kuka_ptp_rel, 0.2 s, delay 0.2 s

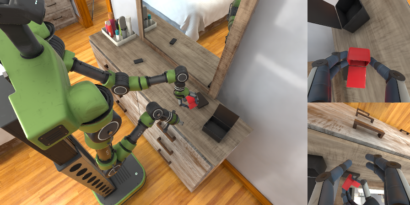R joints -5 -15 134 -32 -82 -108, 459 -234 1055, 40 14 -91, -42 91 -4, 32, tips 0 -25 145, 12 24 147, -12 24 147. L joints -33 41 62 17 -106 2, 623 -214 1058, 36 -53 -77, -76 32 -57, 45, tips 0 30 145, 12 -32 147, -12 -32 147. Torso joints 753. Camera 46 -589 2055, 33 45 -83, 78 -63 -2

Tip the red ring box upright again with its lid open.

L: PTP_REL {A1 0.05, A2 1.44, A3 -4.84, A4 7.29, A5 6.48, A6 8.87}
L: GRIP(30.0)
